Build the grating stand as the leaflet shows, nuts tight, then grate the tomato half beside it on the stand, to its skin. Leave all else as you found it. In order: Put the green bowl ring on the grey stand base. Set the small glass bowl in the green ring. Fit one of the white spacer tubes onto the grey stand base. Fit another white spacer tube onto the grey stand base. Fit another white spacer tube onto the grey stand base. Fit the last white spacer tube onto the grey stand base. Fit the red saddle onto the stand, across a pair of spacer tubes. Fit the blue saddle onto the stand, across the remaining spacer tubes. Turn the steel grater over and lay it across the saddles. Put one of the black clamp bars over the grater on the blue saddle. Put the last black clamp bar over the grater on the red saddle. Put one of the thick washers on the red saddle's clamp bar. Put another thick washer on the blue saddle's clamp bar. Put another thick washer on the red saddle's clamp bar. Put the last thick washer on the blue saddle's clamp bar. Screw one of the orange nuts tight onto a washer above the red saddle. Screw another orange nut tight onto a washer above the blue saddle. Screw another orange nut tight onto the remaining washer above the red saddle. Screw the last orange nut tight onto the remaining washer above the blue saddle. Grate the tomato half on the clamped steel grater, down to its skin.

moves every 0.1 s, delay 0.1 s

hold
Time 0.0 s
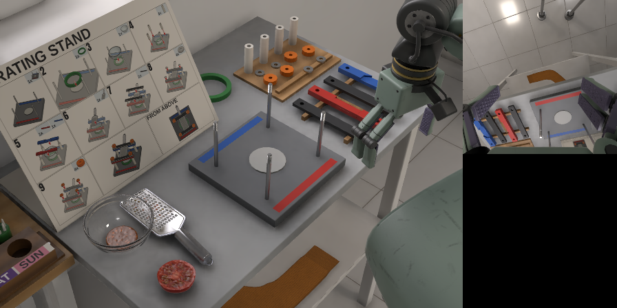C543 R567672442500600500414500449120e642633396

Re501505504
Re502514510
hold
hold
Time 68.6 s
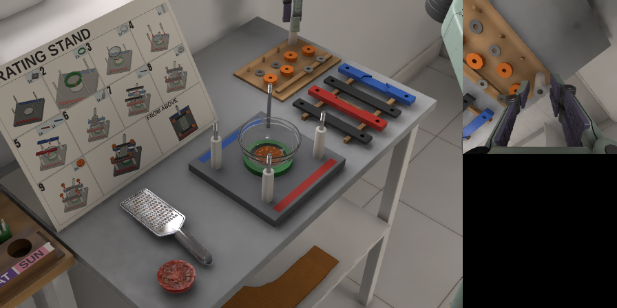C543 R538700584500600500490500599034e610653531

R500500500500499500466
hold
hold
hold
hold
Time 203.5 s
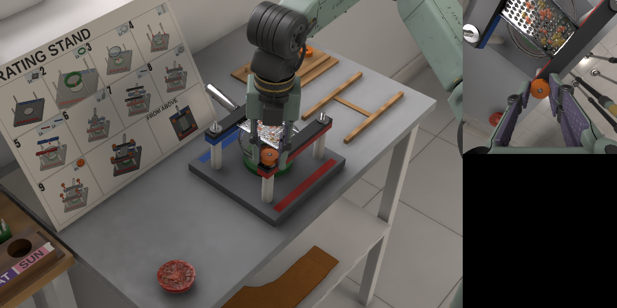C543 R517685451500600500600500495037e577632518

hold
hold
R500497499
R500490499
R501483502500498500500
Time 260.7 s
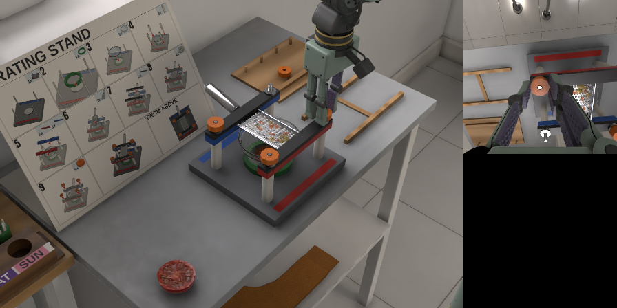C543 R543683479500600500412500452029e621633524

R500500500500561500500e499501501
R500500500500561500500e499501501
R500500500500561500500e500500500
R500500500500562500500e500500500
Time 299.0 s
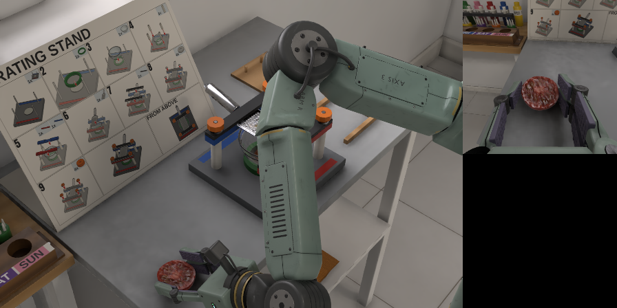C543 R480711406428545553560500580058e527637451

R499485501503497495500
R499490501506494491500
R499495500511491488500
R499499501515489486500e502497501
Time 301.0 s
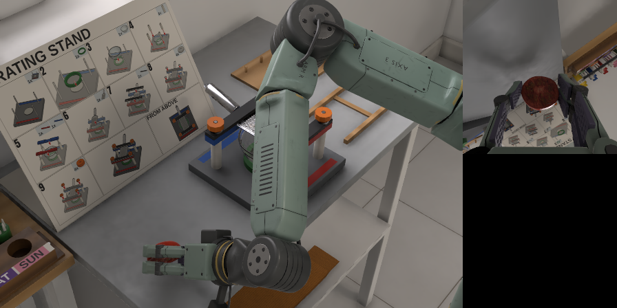C543 R476707410434559547425453454058e530634463

R499502503519482484500e501498502
R499500503516485487500e500504505
R500500502513488490500
R499501502511491493500
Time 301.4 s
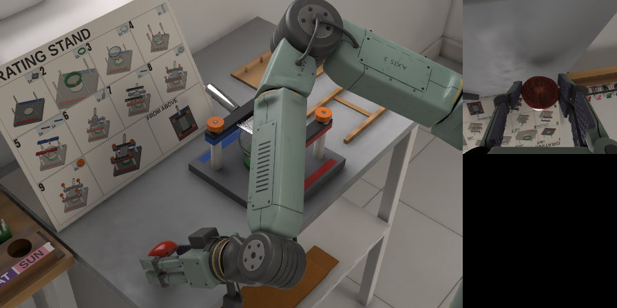C543 R475708411436561547435490425058e530636465

R500505500507494496500
R500510500
R500508500501499500500
R500503500
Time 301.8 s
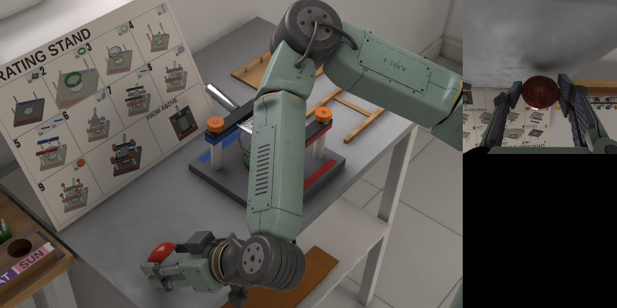C543 R475710412436560547441500420058e529636463

R500500500500500500500
hold
hold
R500502500
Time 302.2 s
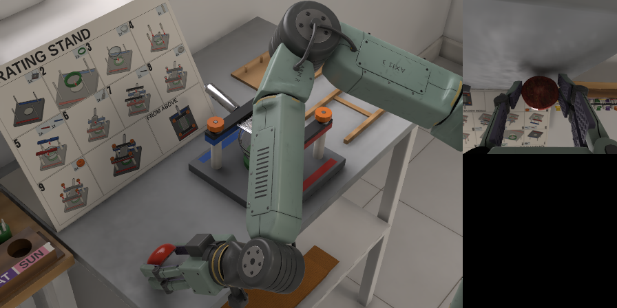C543 R475711412435560547441500419058e529636463

R500504500
R500505500
R500504500
hold
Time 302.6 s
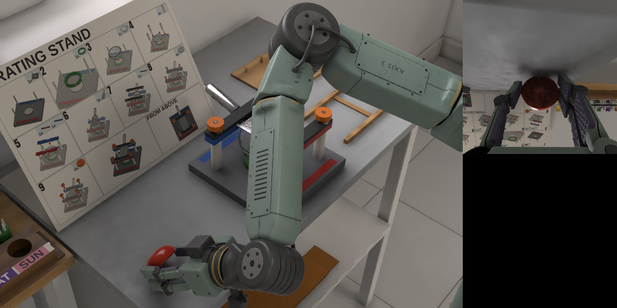C543 R475712412435560547441500419058e529637463

R500500500
hold
hold
hold
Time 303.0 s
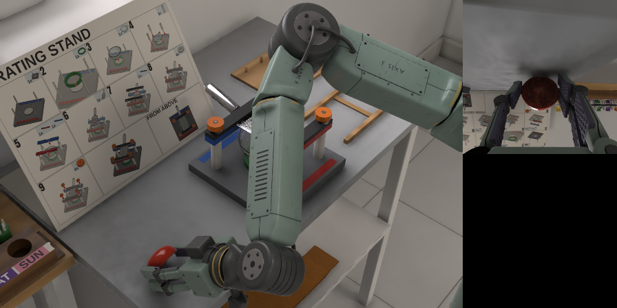C543 R475712412435560547441500419058e529637463

hold
hold
R500500500500500500522
hold
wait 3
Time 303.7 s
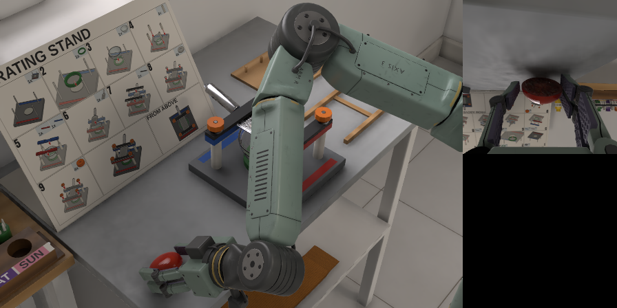C543 R475712412435560547441500419074e529637463

hold
hold
R500498500500500499500
R500496500499500498500
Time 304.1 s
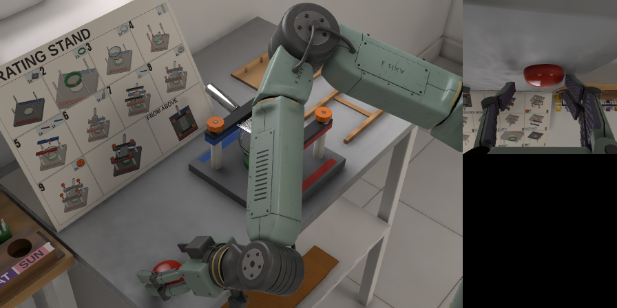C543 R475712411436560547441500419080e529637463

R500496500496501496500
R501497500494501492500
R501497500492502489500
R501496500489502486500
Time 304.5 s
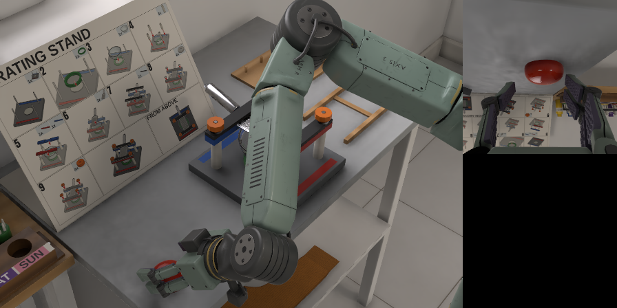C543 R475710411443570544440500420080e530636467

R501496499486502483500
R501496499484503481500
R501497499483503479500
R501499499482503479500
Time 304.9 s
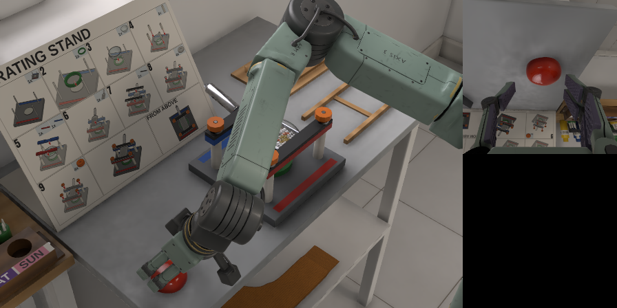C543 R476708411467590528437500423080e532639476

R502500499483503480500
R501501499485503483500
R501501498488502486500
R501501499490501489500
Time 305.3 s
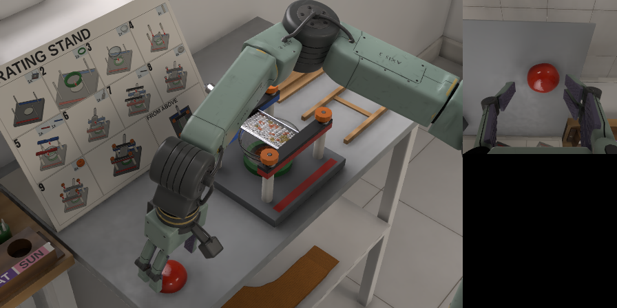C543 R476708410492599508434500425080e532647481

R501501499493501492500
R501501500495501495500
hold
hold
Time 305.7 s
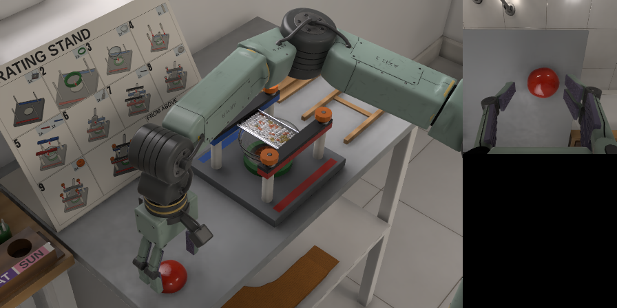C543 R477709410500600500433500426080e532650482

hold
R496504499
R493507499
R494511499
R498511500
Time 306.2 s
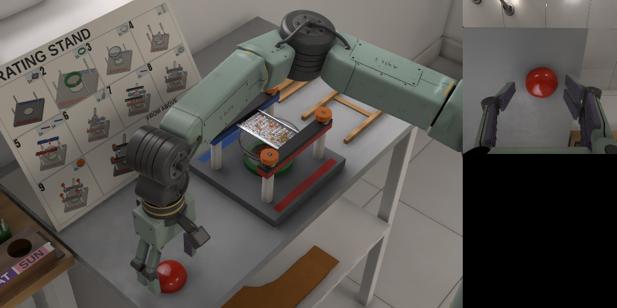C543 R475711410500600500433500426080e531652481

R500507500
hold
R500500500
R500500500500500500476
hold
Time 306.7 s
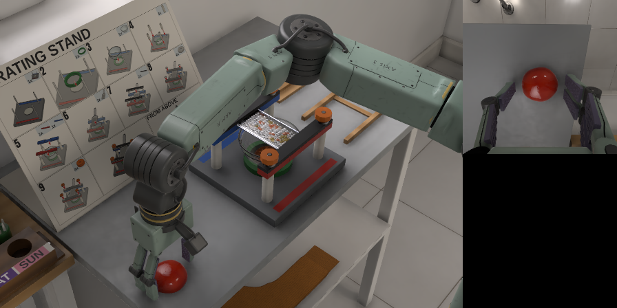C543 R475713410500600500433500426080e531653481

hold
hold
hold
hold
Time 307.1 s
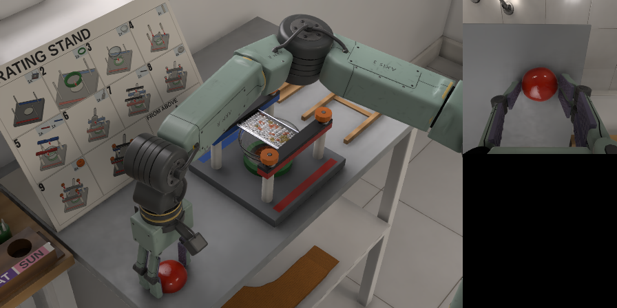C543 R475713410500600500433500426058e531653481

hold
hold
R500493501
R500484501
R502472503
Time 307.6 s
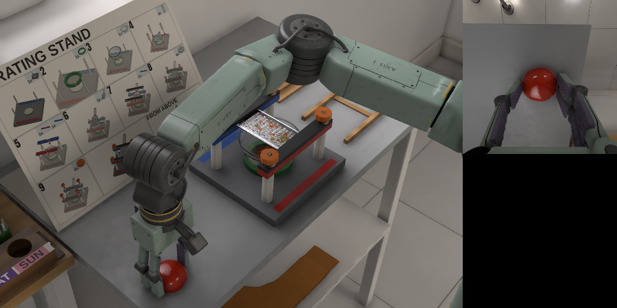C543 R475711410500600500433500426058e531651481

R504463506
R509455513
R514452520
R519457527
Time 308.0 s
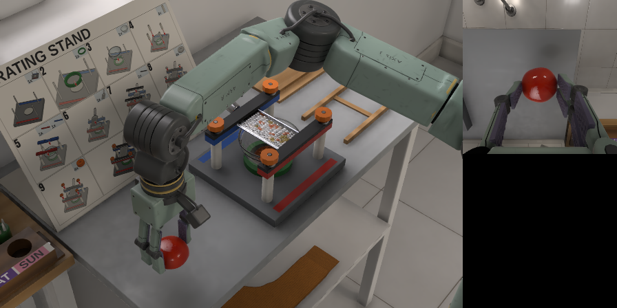C543 R477695414500600500433500426057e535642485

R522463533
R525470538
R527475541
R530481544
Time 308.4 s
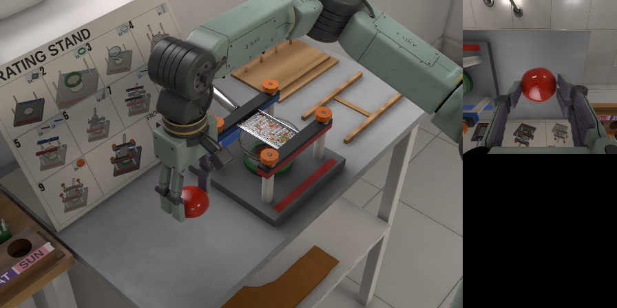C543 R487680428499600500433499426057e547636497

R531486545
R531492546
R531495546
R531498547
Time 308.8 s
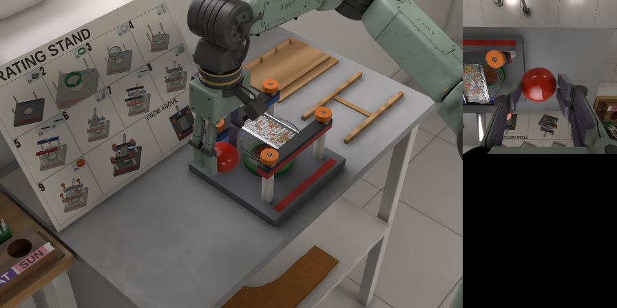C543 R498675444499600500433499426057e559636508

R531500546
R531502547e548504525
R530505545e551498520
R525514537
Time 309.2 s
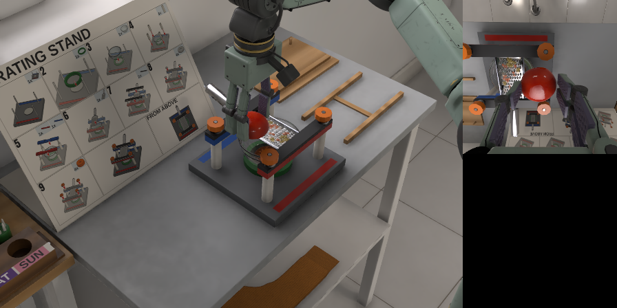C543 R512675467499600500433499426057e583638523

R517524524
R508526513
R502519504
R500513500
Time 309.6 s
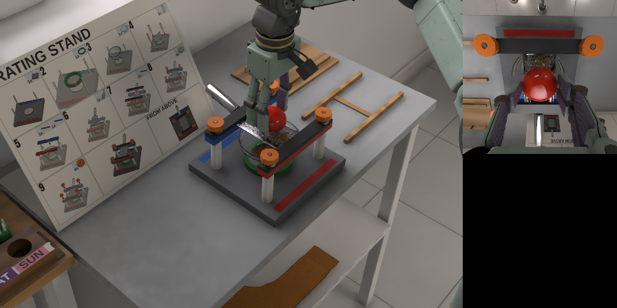C543 R518684476500600500433500426057e590643527

R500510500
hold
hold
R500500500
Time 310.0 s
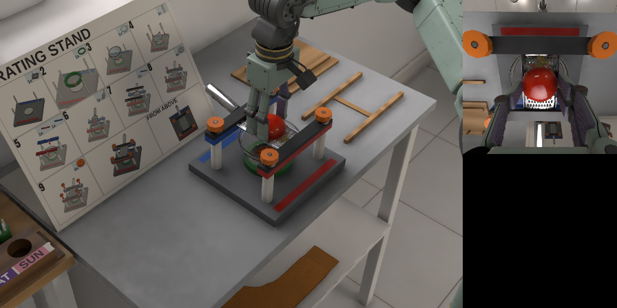C543 R518687476500600500433500426057e590645527

hold
R500500500500500500510
hold
hold
hold
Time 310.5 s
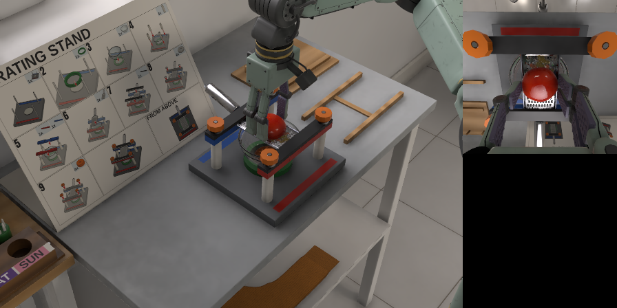C543 R518687476500600500433500426063e590645527

hold
R500496500
R500492500
R500488500
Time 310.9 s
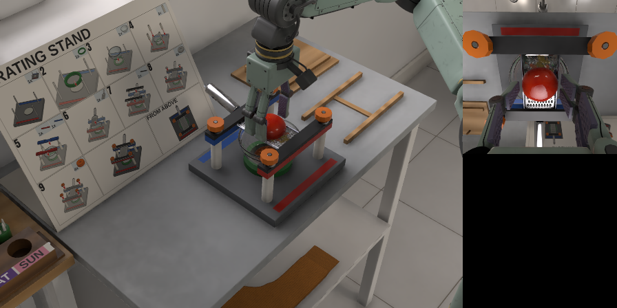C543 R518686476500600500433500426068e590644527

R500488500
R500492500
R500497499
hold
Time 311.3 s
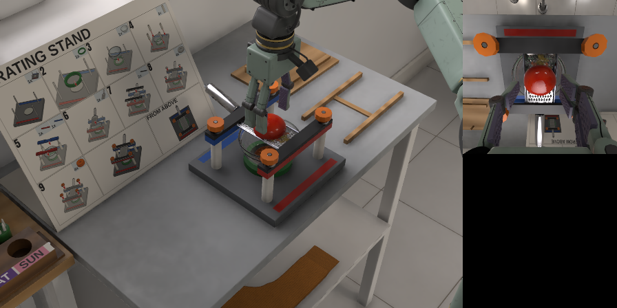C543 R518682476500600500433500426068e590642526

R500500500500500500462
hold
hold
hold
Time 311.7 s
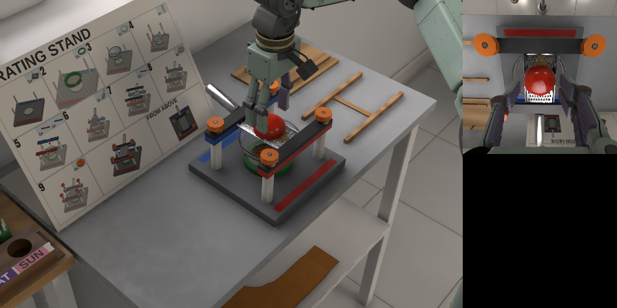C543 R518682476500600500433500426057e590642526

hold
hold
hold
hold
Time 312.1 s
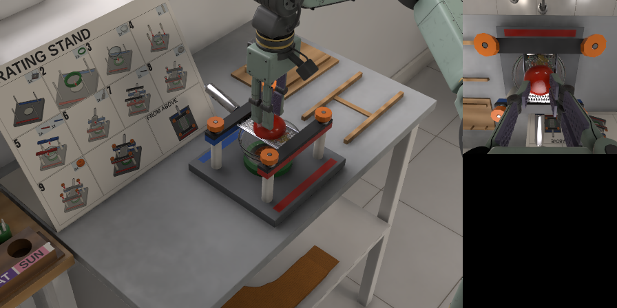C543 R518682476500600500433500426030e590642526

hold
R500503500
R500505500
R500505500
R500502500
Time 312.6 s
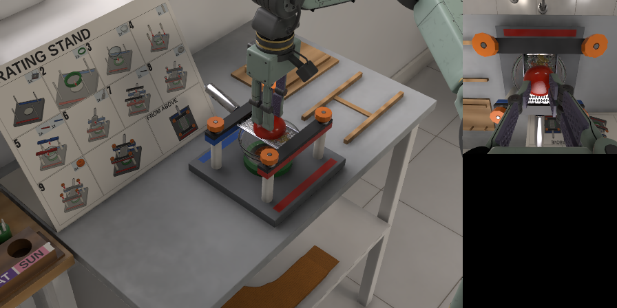C543 R518683476500600500433500426030e590643526

hold
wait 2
R497502503
R491502509
R489502510
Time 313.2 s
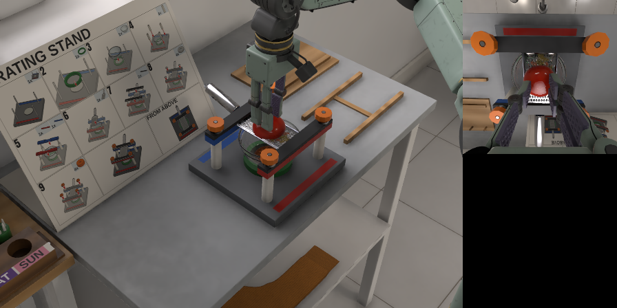C543 R517683477500600500433500426030e590643526

R493503506
R504503496
R518502484
R521502480
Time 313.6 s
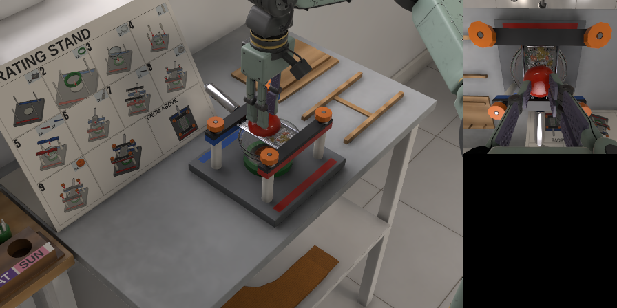C543 R518683476500600500433500426030e590643526

R513503488
R497503503
R482502517
R478502520
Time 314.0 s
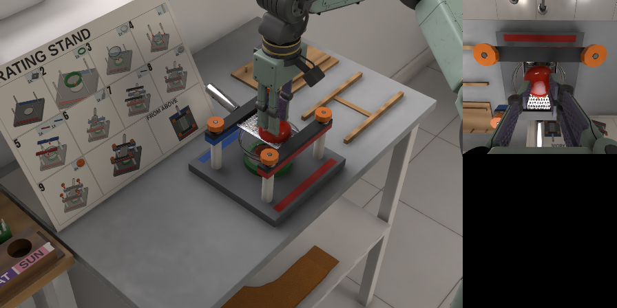C543 R518683476500600500433500426030e590643526

R487503511
R503503497
R518503484
R521503481
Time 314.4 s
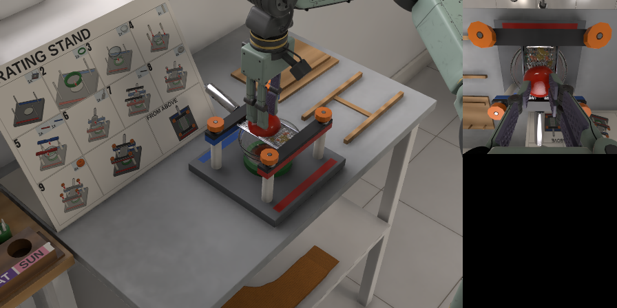C543 R518683475500600500433500426030e590643527

R513502489
R497502502
R482503516
R479503520
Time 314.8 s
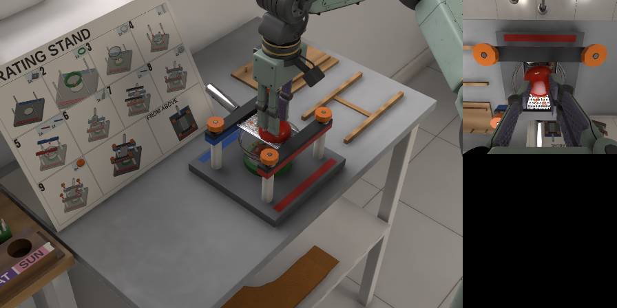C543 R518684475500600500433500426030e590643526

R487503512
R502503498
R517503484
R521503480
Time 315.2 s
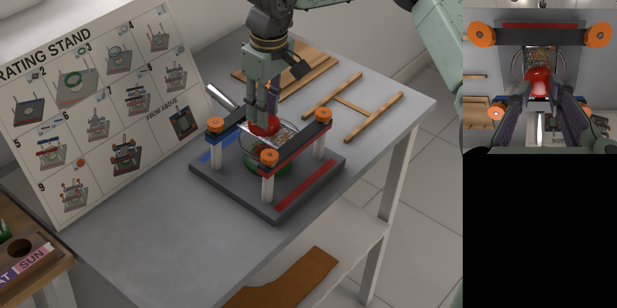C543 R518684476500600500433500426030e590643527

R514502488
R498502502
R482503517
R479503520
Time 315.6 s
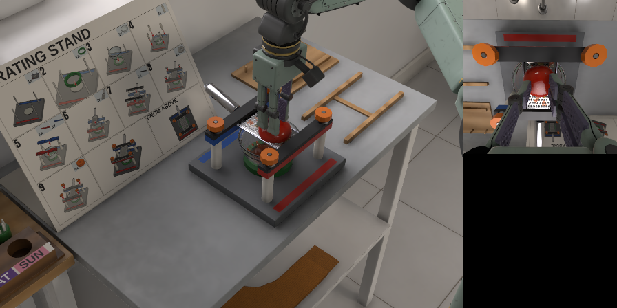C543 R518684476500600500433500426030e590644527

R487503512
R502503497
R518503483
R521503481
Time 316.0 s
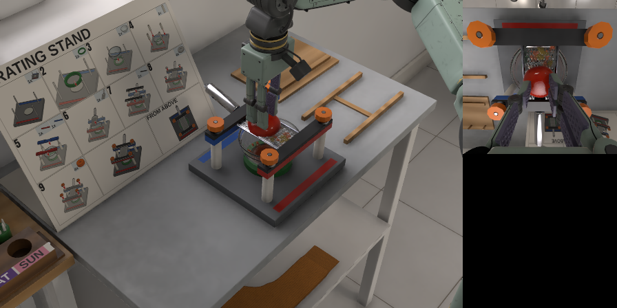C543 R517684477500600500433500426030e589644526

R513503489
R497502503
R482502516
R479503519
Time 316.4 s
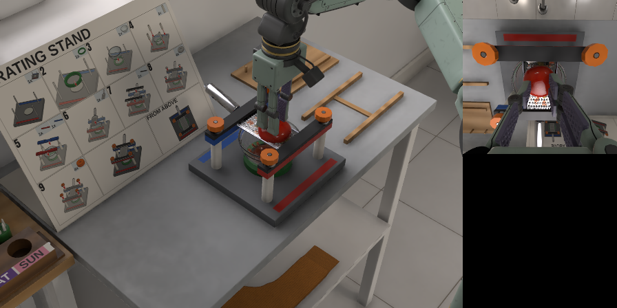C543 R518684475500600500433500426030e590644527

R487503512
R503503498
R518503484
R521503481
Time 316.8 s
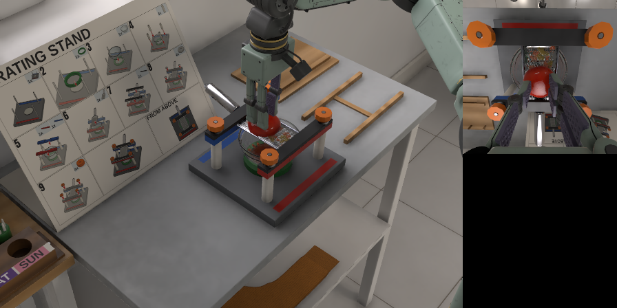C543 R517684477500600500433500426030e589644527

R512503489
R497502502
R482502516
R479503519
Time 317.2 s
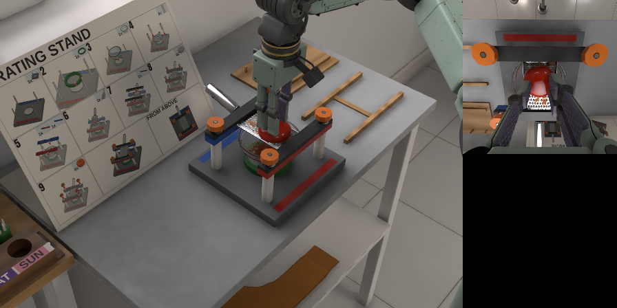C543 R518684475500600500433500426030e590644527

R487503513
R503503498
R518503484
R521502480
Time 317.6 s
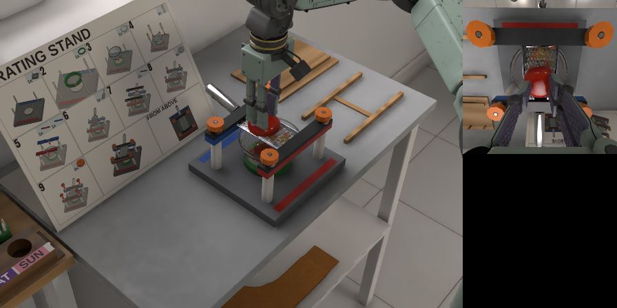C543 R518684476500600500433500426030e590644527

R513502488
R497503503
R482503517
R479503520
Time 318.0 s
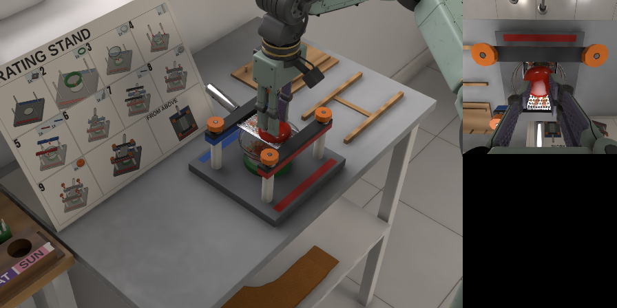C543 R518684475500600500433500426029e590644527

R487503512
R503502497
R518503484
R521503481
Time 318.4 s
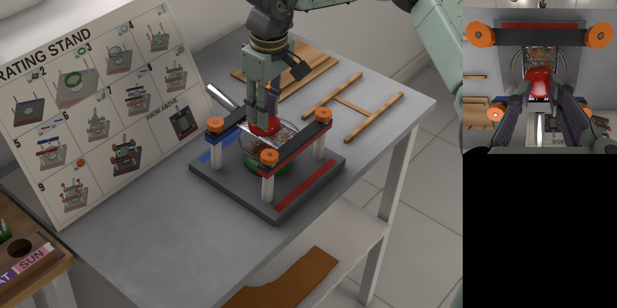C543 R518684476500600500433500426029e590644527

R513502488
R497502503
R482502517
R479503519
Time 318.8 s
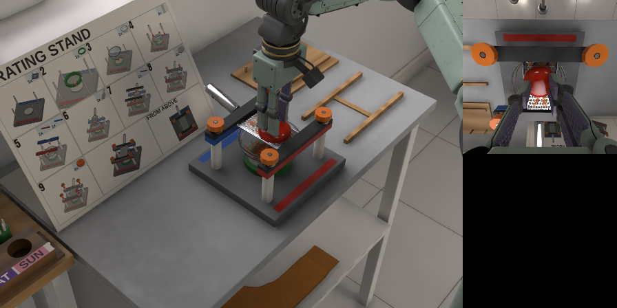C543 R518684475500600500433500426030e590644527

R487503512
R503502498
R518503484
R521503480
